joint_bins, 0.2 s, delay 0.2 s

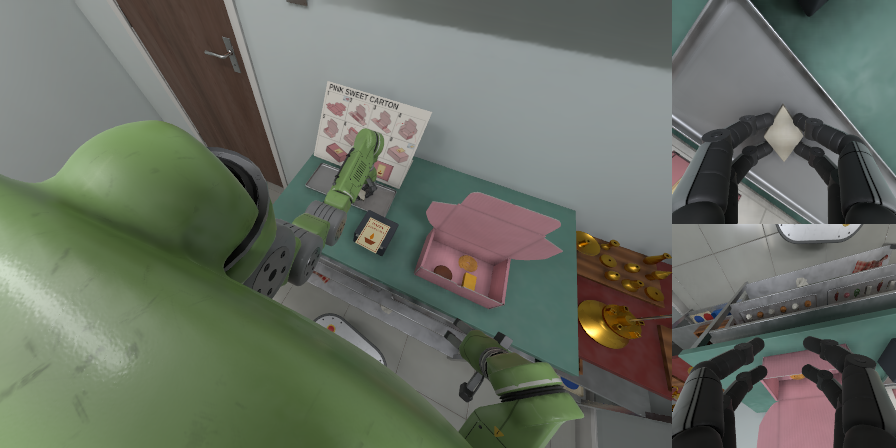R joints -2 -66 52 131 140 118 53, 304 -191 947, 37 0 -93, 0 100 0, 43, tips 19 -29 147, 18 30 147, -18 29 147, -18 -29 147. L joints 14 26 14 60 136 124 90, 582 322 818, 0 0 -100, -84 54 1, 20, tips 19 17 146, 18 -19 146, -18 -20 146, -18 19 146. Torso joints 725. Base. Camera 83 43 1554, 38 31 -87, 64 -77 0

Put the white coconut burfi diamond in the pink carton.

128 128 128 128 128 128 128 86 128 128 128 128 128 128 128 128 128 128 128 128 128 125 137 131 118 144 118 10 128 128 128 128 128 128 128 128 128 128 128 128 128 128 128 128
